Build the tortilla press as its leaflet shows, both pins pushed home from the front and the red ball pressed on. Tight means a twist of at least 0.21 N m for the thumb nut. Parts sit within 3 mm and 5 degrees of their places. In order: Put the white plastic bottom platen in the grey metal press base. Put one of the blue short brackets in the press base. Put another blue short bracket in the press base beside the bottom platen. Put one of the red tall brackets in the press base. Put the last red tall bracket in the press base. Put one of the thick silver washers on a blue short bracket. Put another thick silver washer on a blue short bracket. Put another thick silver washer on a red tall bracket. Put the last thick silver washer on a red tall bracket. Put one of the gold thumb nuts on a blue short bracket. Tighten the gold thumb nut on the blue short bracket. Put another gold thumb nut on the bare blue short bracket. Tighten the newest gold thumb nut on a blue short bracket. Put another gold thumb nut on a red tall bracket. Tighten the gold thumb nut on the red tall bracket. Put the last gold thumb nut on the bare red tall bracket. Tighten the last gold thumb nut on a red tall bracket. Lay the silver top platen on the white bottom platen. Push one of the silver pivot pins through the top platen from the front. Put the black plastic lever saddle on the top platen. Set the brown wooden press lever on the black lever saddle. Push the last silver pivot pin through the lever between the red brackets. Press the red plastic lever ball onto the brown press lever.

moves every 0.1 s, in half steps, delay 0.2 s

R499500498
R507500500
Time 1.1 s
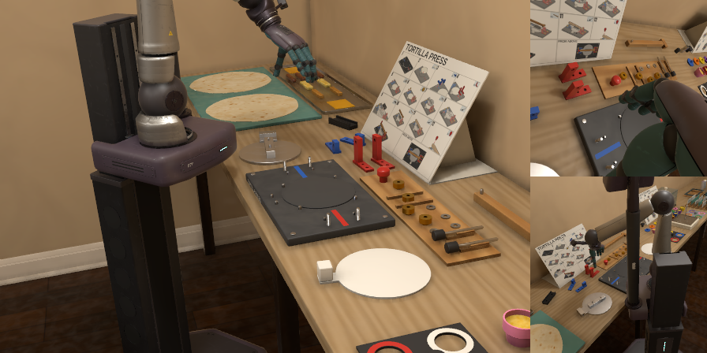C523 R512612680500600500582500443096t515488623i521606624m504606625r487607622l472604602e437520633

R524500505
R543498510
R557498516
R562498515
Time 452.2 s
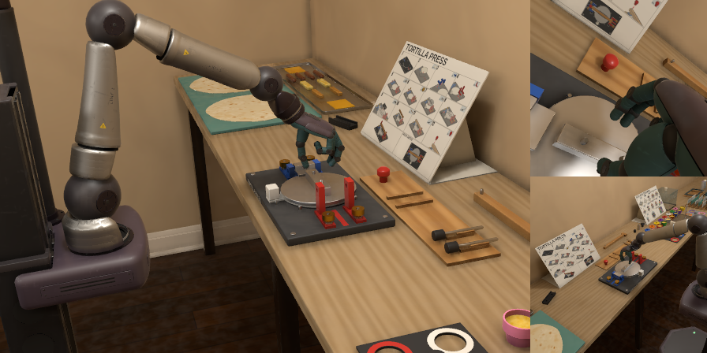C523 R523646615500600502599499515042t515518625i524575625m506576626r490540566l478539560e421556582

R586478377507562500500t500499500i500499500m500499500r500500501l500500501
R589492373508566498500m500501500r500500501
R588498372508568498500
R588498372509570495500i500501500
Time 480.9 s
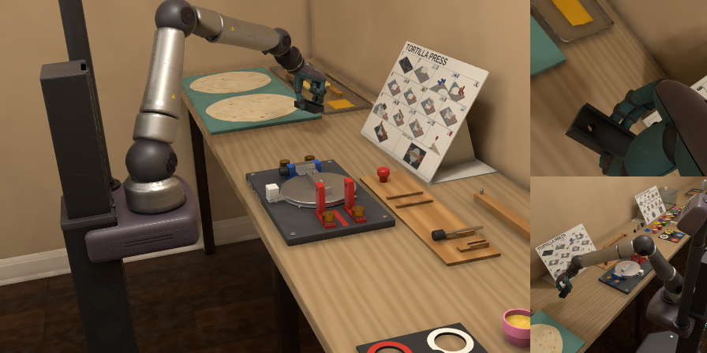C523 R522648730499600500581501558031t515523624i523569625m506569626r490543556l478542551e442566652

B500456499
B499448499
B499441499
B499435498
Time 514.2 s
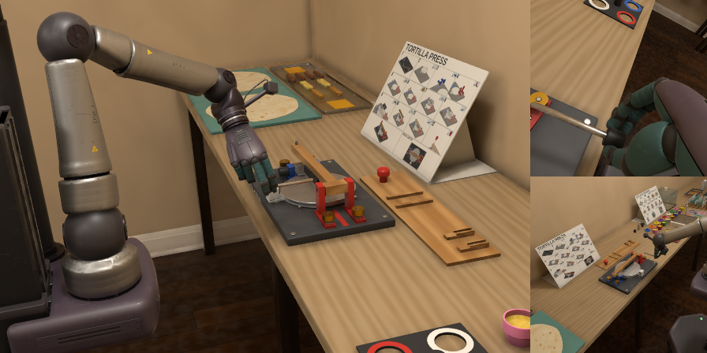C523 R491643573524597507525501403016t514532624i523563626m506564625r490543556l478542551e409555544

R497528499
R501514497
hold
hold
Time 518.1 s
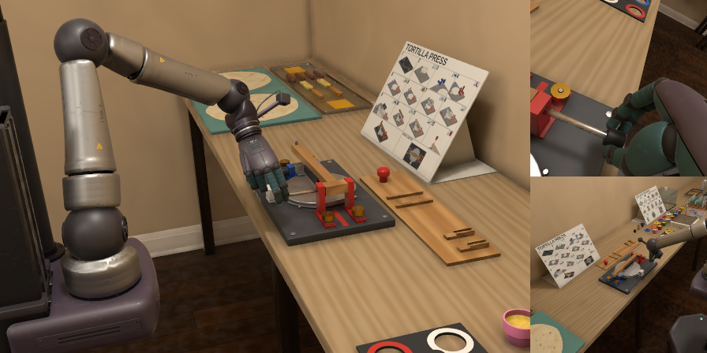C523 R500651578524597506523500403015t514533624i523562626m507564625r490543556l478542551e412561560

R518498503
R518498503
R516498504
R516498504
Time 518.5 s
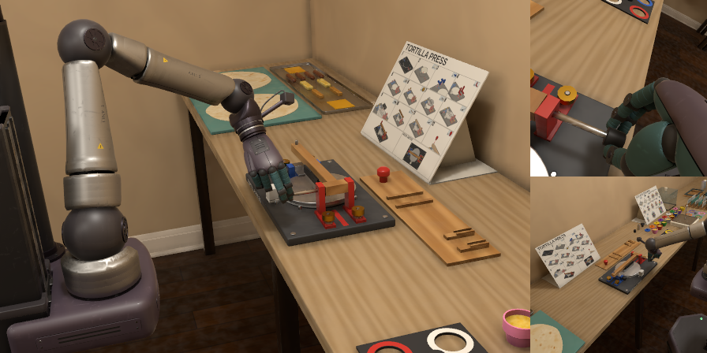C523 R502651579524597506523501403015t514533624i523562626m507564625r490543556l478542551e413562561

R515498503
R515500503
R515498503
R516498504
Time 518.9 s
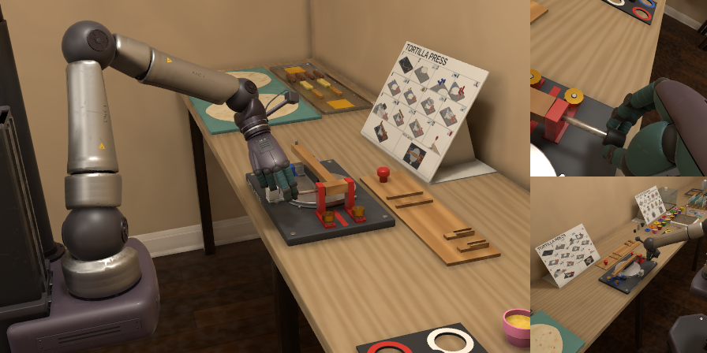C523 R505651580524597506523501403015t514533624i523563626m507564625r490543556l478542551e414563563

R516498504
R516500504
R515500503
R516498504
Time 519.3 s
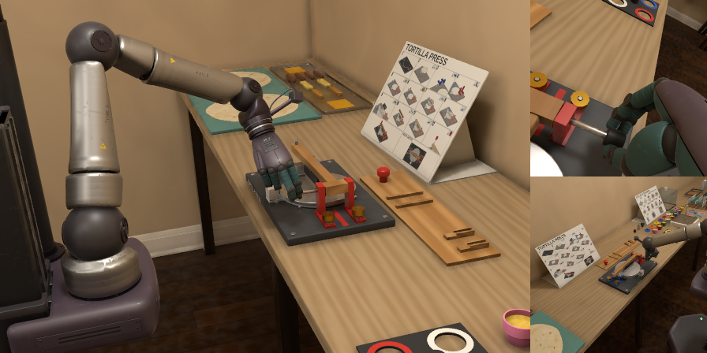C523 R507651580524597507523501403015t515533624i523563626m507564625r490543556l478542551e416563565

R516498504
R516498504
R515498503
R515498503
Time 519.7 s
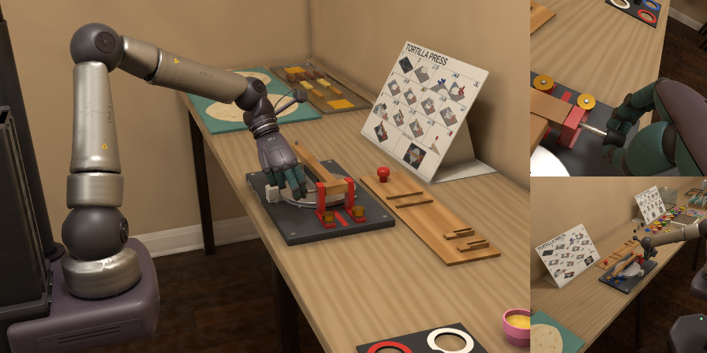C523 R509651581524597506523501403015t515533624i523563626m507564625r490543556l478542551e417564566

R516498504
R516498504
R516498504
R516498504
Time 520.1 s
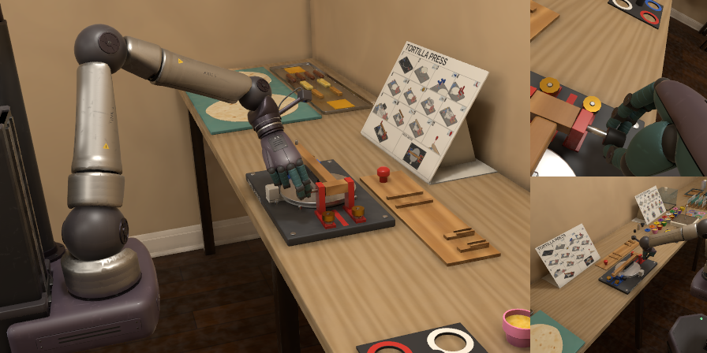C523 R512651582524597506523501403015t515533624i523563626m507564625r490543556l478542551e419566568

R516498504
R515498503t507532485m498485493
R515498503
R515498503
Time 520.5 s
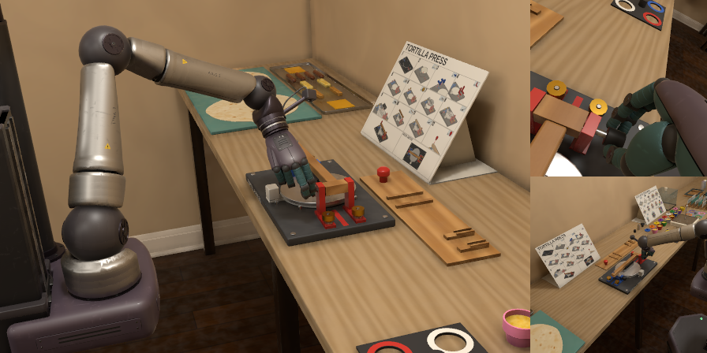C523 R514651582524597506523501403015t515533624i523563626m507564625r490543556l478542551e420566569

R515498503
R514498504
R513498502
R514498504
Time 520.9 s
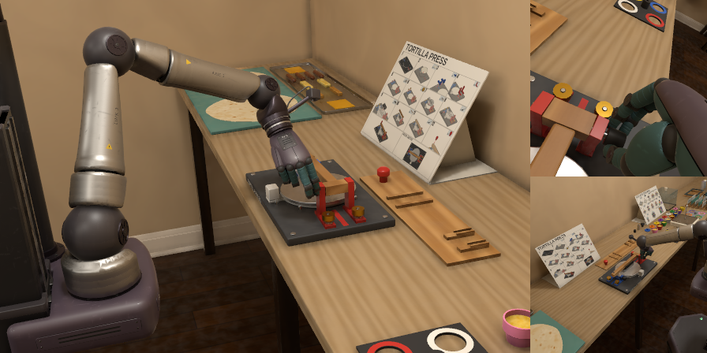C523 R516651583524597507523501403015t515533624i523563626m505563625r490543556l478542551e421567570

R515498503
R516498504
R516498504
Rt505533485i499481493
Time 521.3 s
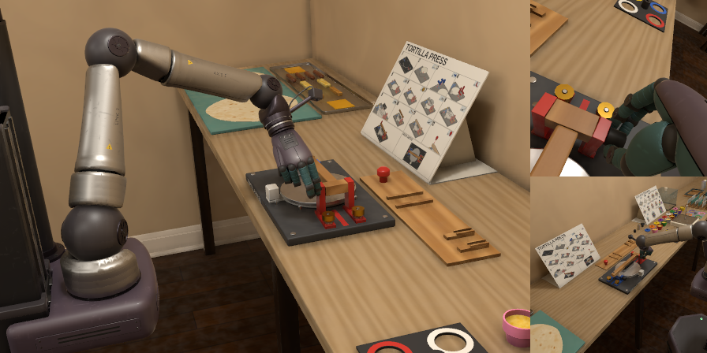C523 R517651583524597506523501403015t514533624i522563626m505564625r490543556l478542551e422568571

R515498505
hold
hold
R506498503t503521492i499488496m500491496
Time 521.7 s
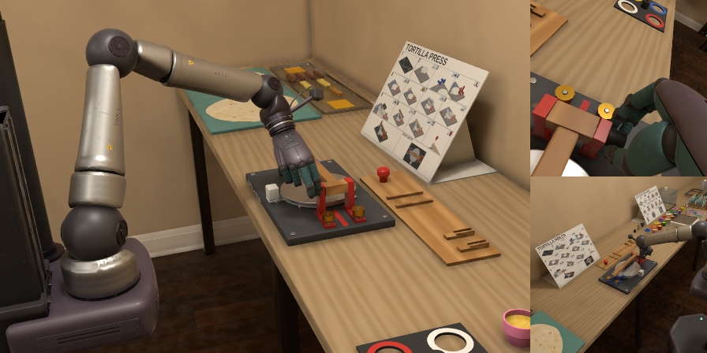C523 R517651583524597506523500403015t513533624i522563626m505564625r490543556l478542551e423568571

R500498500t501504499i500498499m500498499
Rt500498500i500502500m500501500
R500500500t500496500i500503500m500503500
Rt500491500i500507500m500507500r500499502l500499501
Rt501488500i501510499m501512500r500497503l500500503
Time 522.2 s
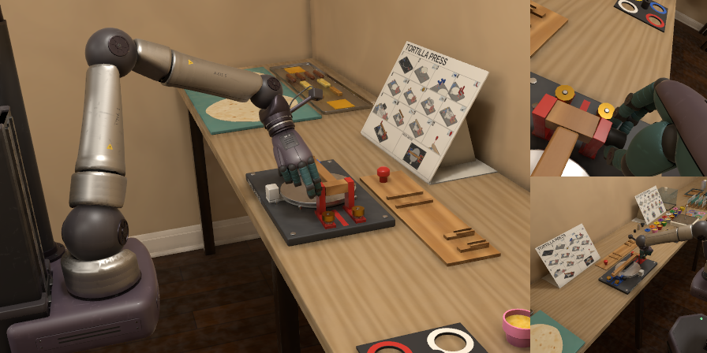C523 R517651583524597506523501403018t513531624i522565626m505565625r490543556l478542551e422568571

Rt501491500m501507500r500498506l500499504
Rt501496500i501503500m501501500r500499504l501497504
Rt501500500i501499500r500500503l501498505
R496498498r500500502l501499503
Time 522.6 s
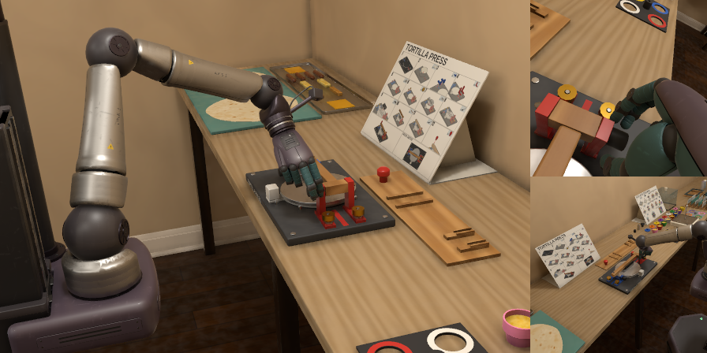C523 R518651584525597507524501403039t514520624i523574625m506576625r490540559l478542554e422568571

Rr500500502l500500502
R496498498r500500502l500500502
Rr500500502
Rr500500502
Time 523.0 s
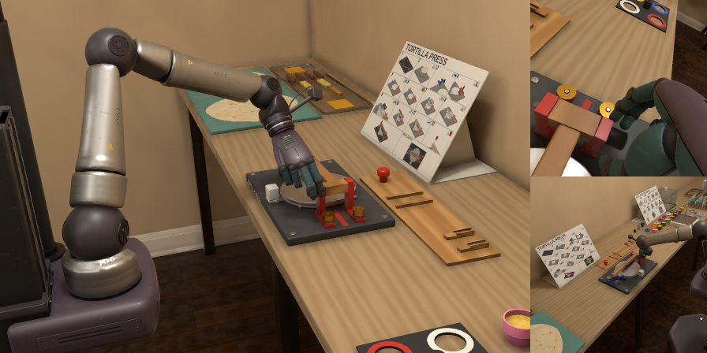C523 R517651584525597507524501403038t515520624i524574625m506573625r490540563l479539558e422568571

Rr500500502
hold
R499484498t500495500i500505500m500505500
R498462497
R505440504500492500500
R515432514499480503500i500501500
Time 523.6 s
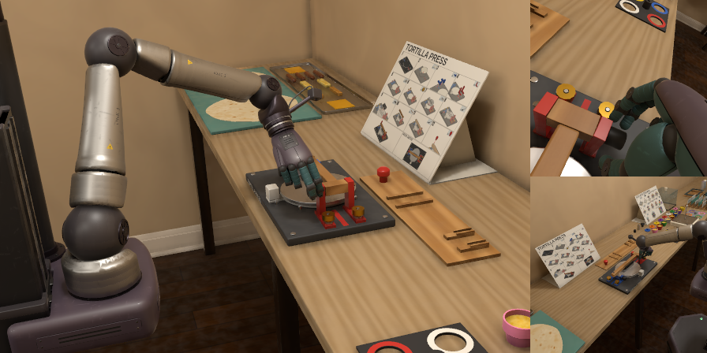C523 R517651584525597507524501403040t515520624i524575625m506574625r490540566l479539560e422568570

R534442531499464505500
R554460550498450508500
R569480564496438509500
R577492574495432507500
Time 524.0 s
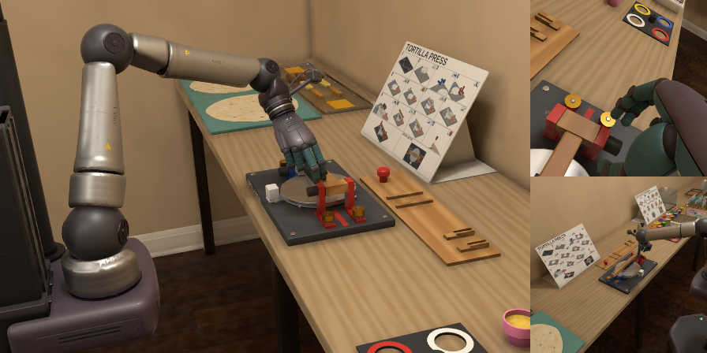C523 R519641586522597509533501406048t514516624i524578625m506578625r490540566l479539560e422565567

R577496574493428508500
R574498573492426507500
R570498570492426507500
R570498570491426505500
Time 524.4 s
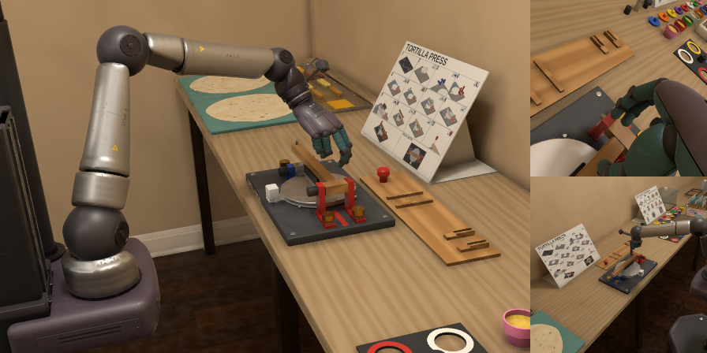C523 R532638598513598512566501425048t514516624i524578625m506578625r490540566l479539560e430567568

R570498570492428502500
R571498572492428502500
R572500574491428500500
R574502577489426501500
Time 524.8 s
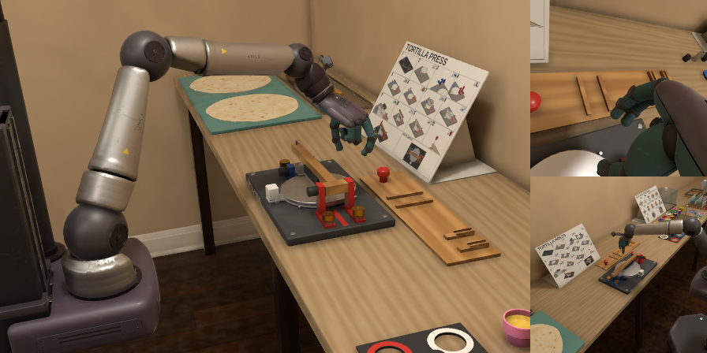C523 R544638611504599510592501460048t514516624i524578625m506578625r490540566l479539560e441570568

R568514571490430499500
R555536556493438500500
R535550537495450499500
R518552520496464498500
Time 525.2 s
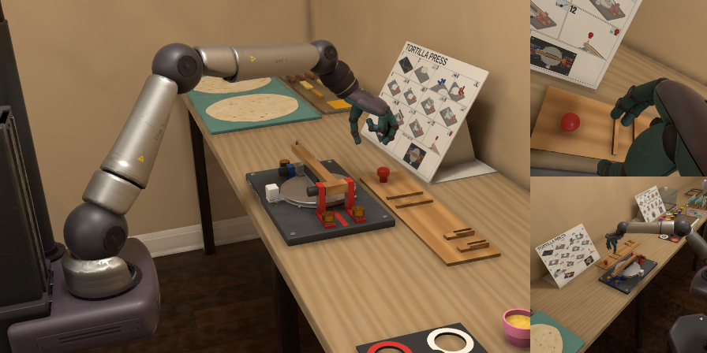C523 R556639624499600503600500502048t514516624i524578625m506578625r490540566l479539560e456578569

R505540509499476498500
hold
hold
hold
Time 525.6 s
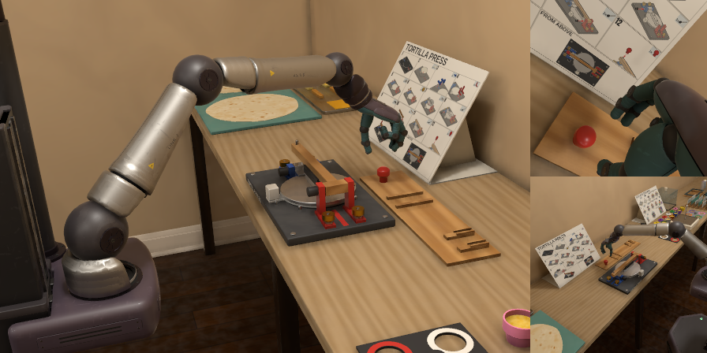C523 R561647629500600500597500526048t514516624i524578625m506578625r490540566l479539560e463583568

hold
R505518509
R510540517
R512562521
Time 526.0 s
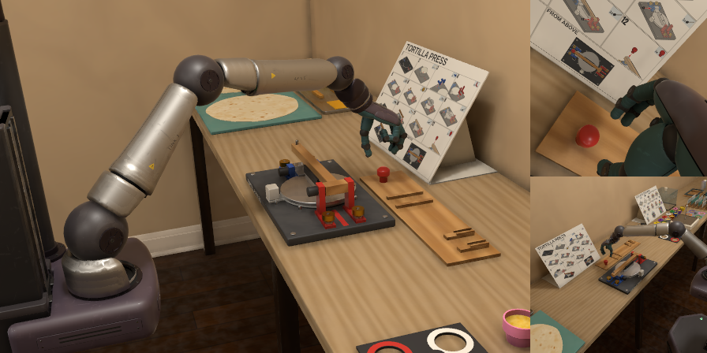C523 R561648629500600500596500528048t514516624i524578625m506578625r490540566l479539560e463583567

R508570514499502498500
R503560505
R498548501
R499526498
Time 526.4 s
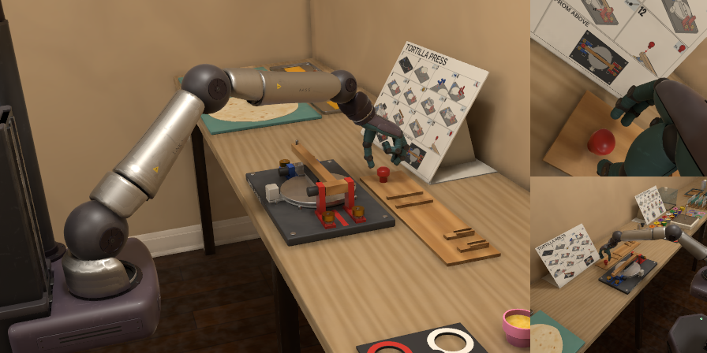C523 R563659632500600500596500528048t514516624i524578625m506578625r490540566l479539560e466588571

hold
hold
Rt501505500i500495500m500495500
hold
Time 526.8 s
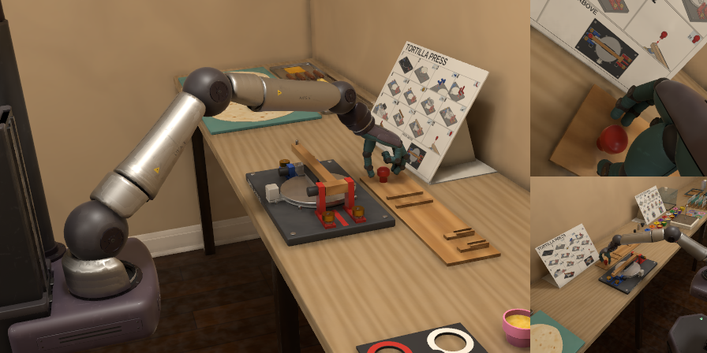C523 R563663632500600500596500527048t514516624i524578625m506578625r490540566l479539560e466590572

Rt500505500i500495500
Rt500504500i500495500m500496500
Rt500504500i500496500m500496500
Ri500496500m500496500
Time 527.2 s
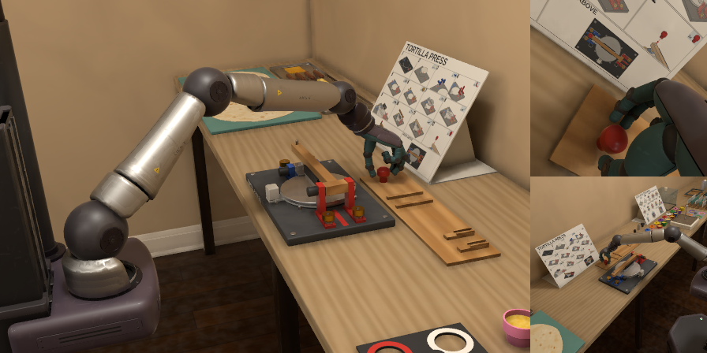C523 R563663632500600500596500527038t515520624i524573625m506573625r490540566l479539560e466590572

Rt500504500i500496500m500496500
Rt500504500i500496500m500496500
Rt500504500i500496500m500496500
Rt500499500i499500500m500495500
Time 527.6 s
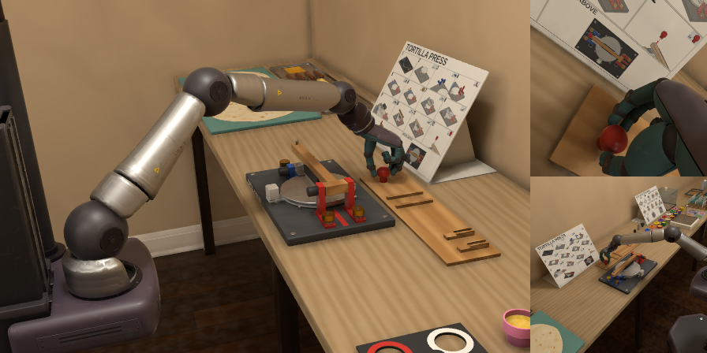C523 R563663632500600500596500527028t515524624i524568625m506568625r490540566l479539560e466590572

Rt500506498i499498499m500498499r500500499l500500499
Rt501513497i499495499m500496498r500500497l500500497
Rt501519495i499492498m500495497l501500497
Rt501517496m500493497r500500497
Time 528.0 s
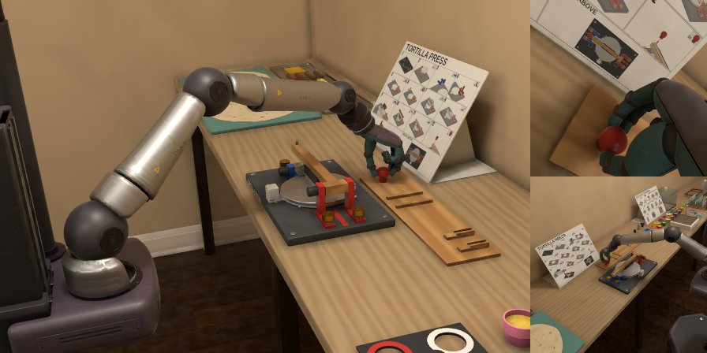C523 R563663632500600500596500527026t515525624i523566625m506566625r490540566l479539559e466590572

Ri499491498r500500497l501501498
Rm499492498l500500498
Rr500500497l500500498
Rr500500497l500500498
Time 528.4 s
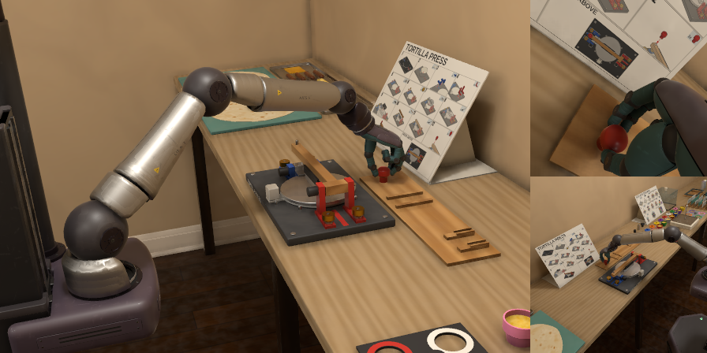C523 R563663632500600500596500527024t515527624i523566625m506566625r490540562l479540556e466590572

R499496498
R499482498r500501498l500501498
R496460498
R491430500
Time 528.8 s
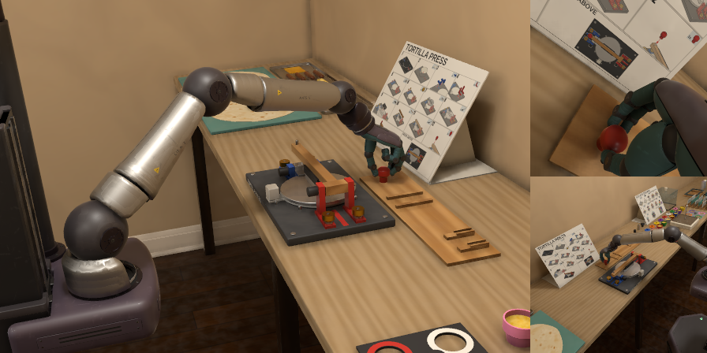C523 R563663632500600500596500527024t515527624i523566625m506566625r490540559l479540553e466590572

R477408504r499501498l500501498
R445406517
R410414528
R380430541r500502499
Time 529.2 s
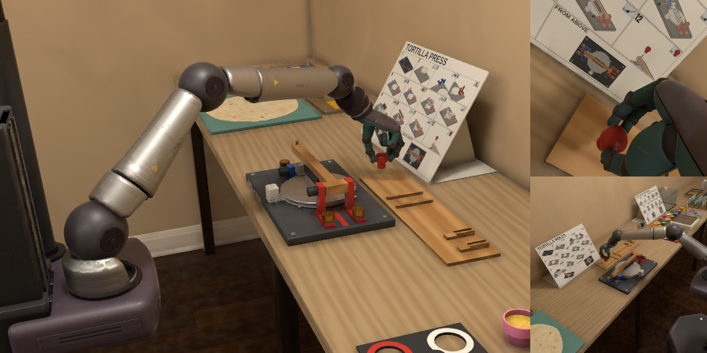C523 R561652633501600500596499527024t515527624i523566625m506566625r490541557l478541552e465587571

R366442544
R361452547
R361454547
R366456544
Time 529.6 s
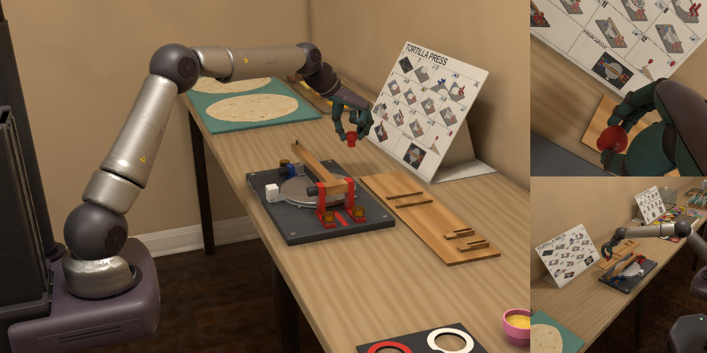C523 R541640640501600500596499527024t515527624i523566625m506566625r490543556l478542551e452577571

R376460541
R397474533
R418488526
R449510515
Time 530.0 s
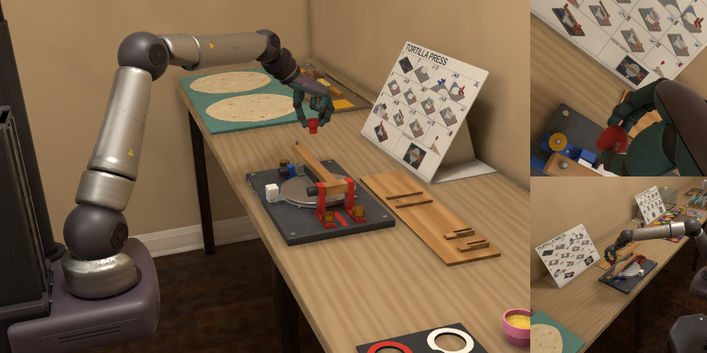C523 R519633648501600500596499527024t515527624i523566625m506566625r490543556l478542551e437571570

R473524506
R493522500
R498512497
hold
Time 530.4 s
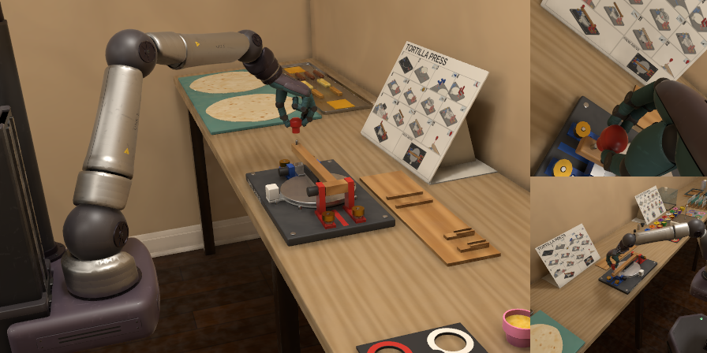C523 R511635651500600500596500527024t515527624i523566625m506566625r490543556l478542551e432569570

hold
R499498498
hold
R499502498
R501506497
R501508497
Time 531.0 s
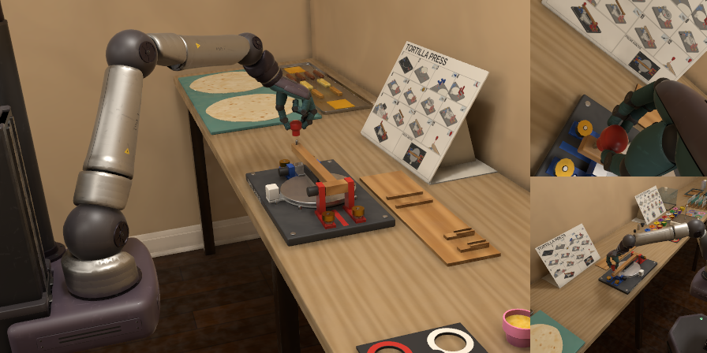C523 R511636651500600500596500527024t515527624i523566625m506566625r490543556l478542551e432569571

R501510497
R499510498
R498510497
R499510498
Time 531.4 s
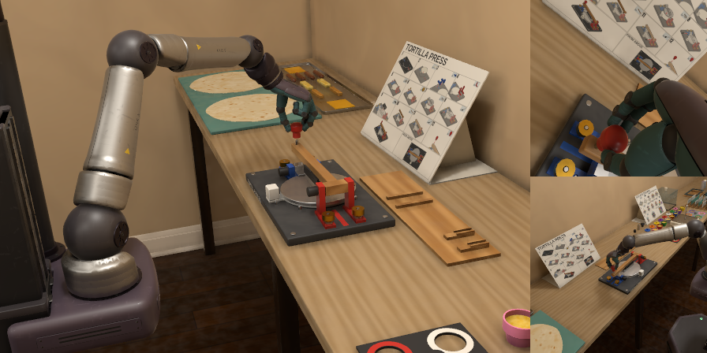C523 R511638651500600500596500527024t515527624i523566625m506566625r490543556l478542551e432570571

R499512498
R499512498
R498512497
R498510497
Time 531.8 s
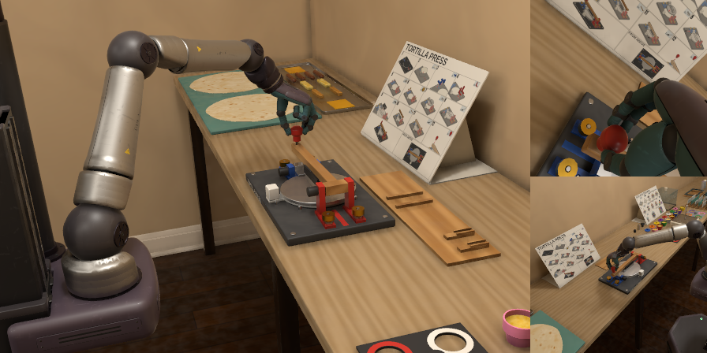C523 R511641652500600500596500527024t515527624i523566625m506566625r490543556l478542551e432570572

R498512497
R499510498
R499508498
hold
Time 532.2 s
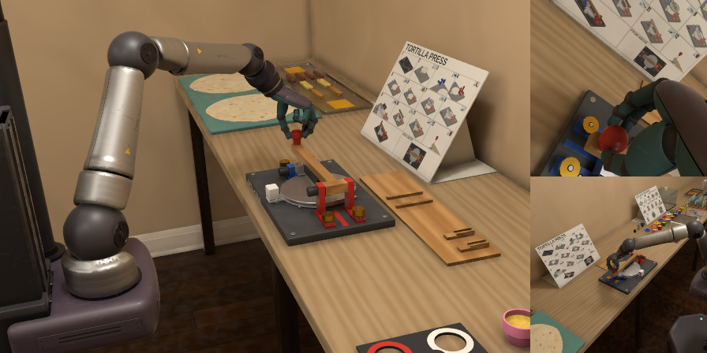C523 R511642651500600500596500527024t515527624i523566625m506566625r490543556l478542551e432570572

R499498498
hold
hold
hold
hold
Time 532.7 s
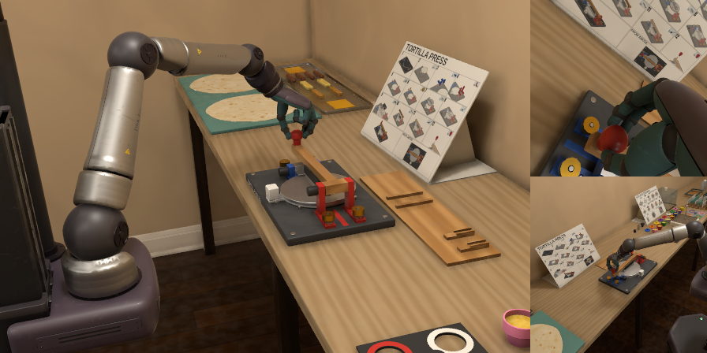C523 R511642652501600500596499527024t515527624i523566625m506566625r490543556l478542551e432571572

hold
Rt502522493i498488496m500489495r500500501l500500501
Rt504534486i498482493m500484492
R498500497t504537484i498480492m500482491
R500504496t504538484m500482492
R498506497r500500499l500500499
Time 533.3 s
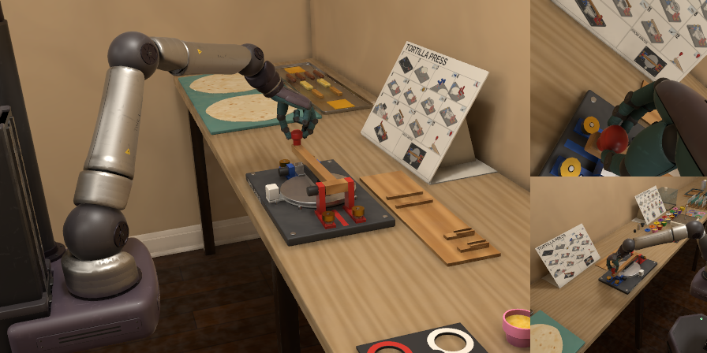C523 R511643652500600500596500527023t515527624i524565625m506565624r490543557l478542551e432571572

R498510497i496481493
R498514497
R498518497
R498520497
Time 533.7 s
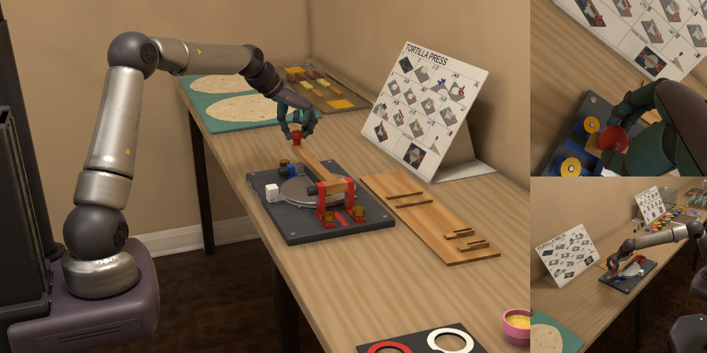C523 R511643652501600500596499527023t515527624i524564625m507565624r490543556l478542551e432571572

R500524496
R499526498
R498530497
R498534497
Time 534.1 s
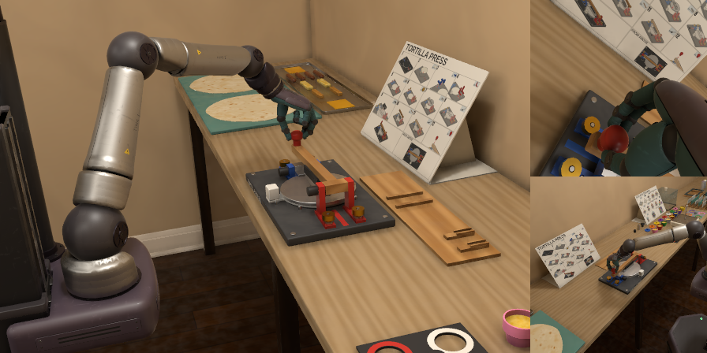C523 R511643651501600501596499527023t515527624i523565625m507565624r490543556l478542551e432571572

R498538497
R498540497
R501500497498500501500
hold
hold
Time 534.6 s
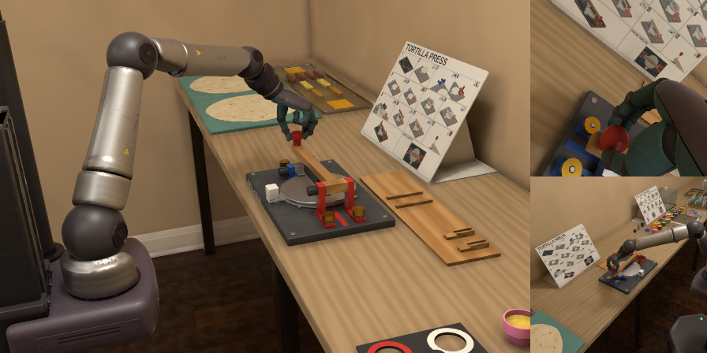C523 R511643651501600501596499527023t515527624i523565625m507565624r490543556l478542551e432571573

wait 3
R498498497
R498494497
R498490497
R498486497500500500500
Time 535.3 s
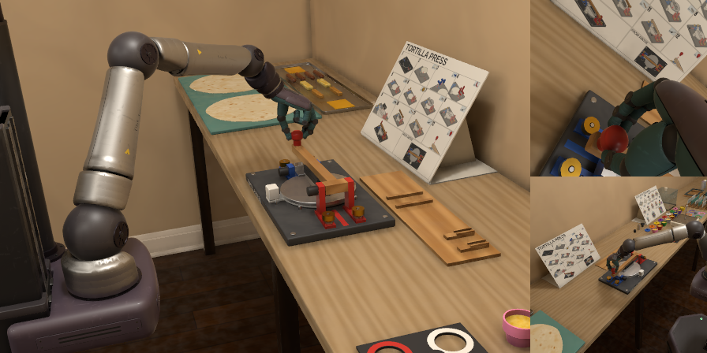C523 R511643652501600501596499527023t515527624i523565625m507565625r490543556l478542551e432571572

hold
hold
hold
hold
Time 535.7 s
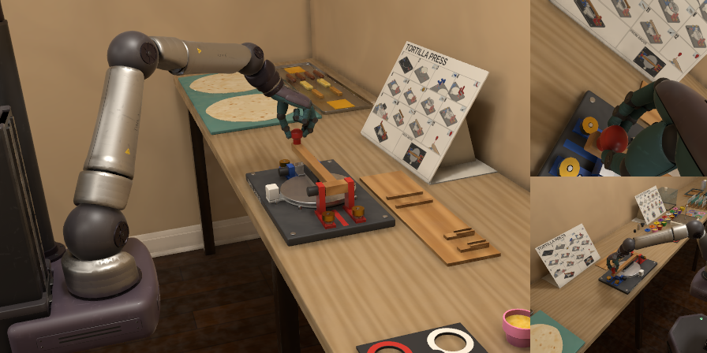C523 R511642651500600500596500527023t515527624i523565625m507565625r490543556l478542551e432570572

hold
R499500498t504535485i499483494m498484493
R497502499t503529490i499486496m499487495
R497504499t503524492i499489497m499489496
Rt502520494i498491498m500491497
Rt502518495i498491498m500491497
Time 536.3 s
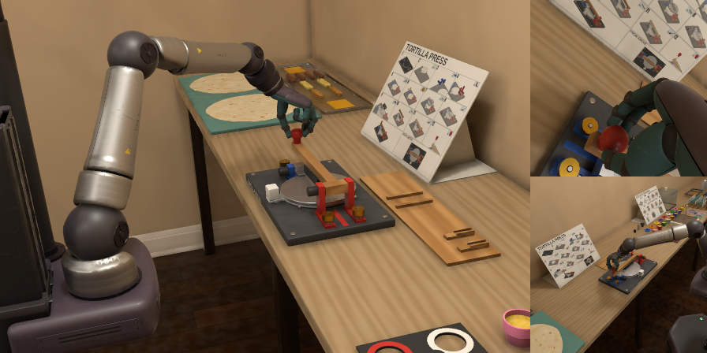C523 R511642651500600500596499527023t514527624i524565625m506565625r490543556l478542551e432570572

R498500497t502516496i498492498m500492497
Rt502515496
Rt502514496i499493498m500493497
hold
